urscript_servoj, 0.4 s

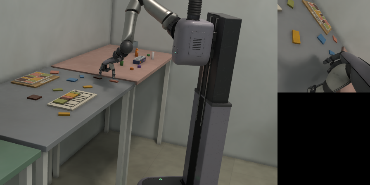R joints 133 36 10 131 42 56 -41, 420 -238 52, -1 -6 -100, 84 -55 3, 46, tips 12 0 104, 13 79 106, 5 37 62, -8 34 56. Torso joints 769. Base. Camera 684 1756 605, -21 -93 -30, -98 19 9
servoj([2.3132, 0.6225, 0.1742, 2.2930, 0.7285, 0.9708, -0.7157])
rq_move(110)
set_thumb([0.012, 0.000, 0.104])
set_index([0.013, 0.079, 0.106])
set_middle([0.005, 0.037, 0.062])
set_ring([-0.008, 0.034, 0.056])
set_torso([0.769])
set_base([0.000, 0.000, 0.0000])

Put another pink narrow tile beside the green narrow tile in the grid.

servoj([2.4480, 0.8638, -0.1372, 2.3753, 0.4149, 0.9225, -0.6959])
set_thumb([0.012, -0.001, 0.104])
set_ring([-0.008, 0.034, 0.055])
set_base([0.000, 0.000, -0.0001])
